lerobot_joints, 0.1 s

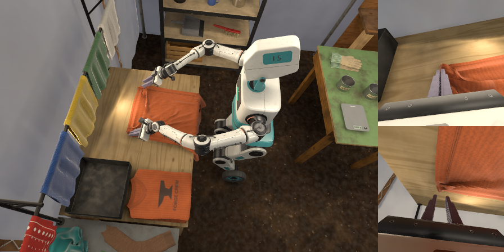R joints 83 26 -88 71 47 -57 58, 746 -162 869, 71 -1 -70, 1 100 0, 28. L joints 94 25 -119 62 -112 32 56, 771 209 831, 72 -6 -69, -7 -100 1, 3. Torso joints 282. Base. Camera 427 866 2304, -1 -46 -89, -99 -9 6
{"right_j1.pos": 82.7, "right_j2.pos": 25.7, "right_j3.pos": -88.4, "right_j4.pos": 70.6, "right_j5.pos": 46.8, "right_j6.pos": -57.2, "right_j7.pos": 58.4, "right_grip.pos": 22, "left_j1.pos": 93.9, "left_j2.pos": 25.3, "left_j3.pos": -118.8, "left_j4.pos": 61.7, "left_j5.pos": -112.5, "left_j6.pos": 31.7, "left_j7.pos": 55.7, "left_grip.pos": 2, "t1.pos": 282.0, "forward.pos": 0.0, "left.pos": 0.0, "turn_left.pos": 0.0}

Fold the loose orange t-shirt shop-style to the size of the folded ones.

{"right_j1.pos": 82.7, "right_j2.pos": 25.8, "right_j3.pos": -88.4, "right_j4.pos": 71.0, "right_j5.pos": 46.7, "right_j6.pos": -57.4, "right_j7.pos": 58.5, "right_grip.pos": 22, "left_j1.pos": 93.9, "left_j2.pos": 25.4, "left_j3.pos": -118.9, "left_j4.pos": 62.0, "left_j5.pos": -112.9, "left_j6.pos": 31.8, "left_j7.pos": 56.2, "left_grip.pos": 0, "t1.pos": 282.0, "forward.pos": -0.2, "left.pos": 0.0, "turn_left.pos": 0.0}
